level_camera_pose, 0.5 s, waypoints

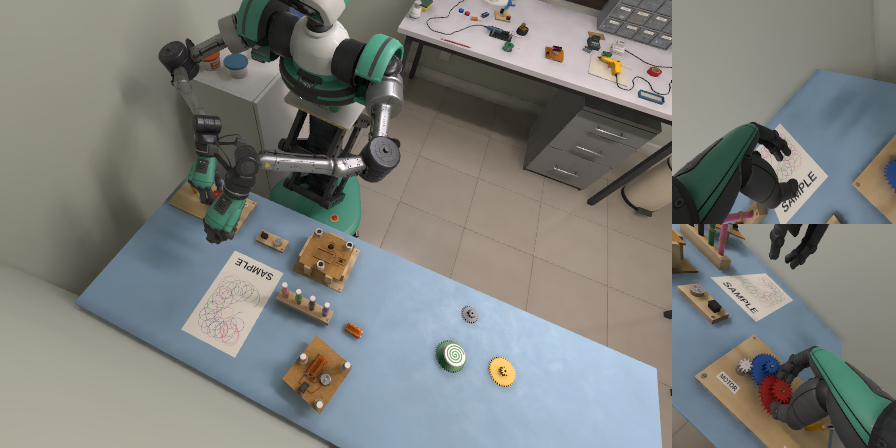R -323 846 559, 2 100 -1, -22 0 -97, 31, tips 14 24 125, 24 70 126, 7 71 125, -10 43 56, -22 42 51. L -235 735 378, 0 100 1, 63 -1 78, 34, tips 15 -22 124, 24 -70 125, 6 -71 125, -10 -40 66, -22 -39 59. Base. Camera 1721, 6 87 48, 100 -7 0
R419711390502600499478500403031t500500500i500500500m500500500r500500500l500500500 L441684345500600501563499578034t500500500i500500500m500500500r500500500l500500500 B500500500

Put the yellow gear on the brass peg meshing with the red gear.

R418698388502600499477500403048t501489500i500509500m499508500r500498508l500498506 L448684337501600500545500589034i500500501
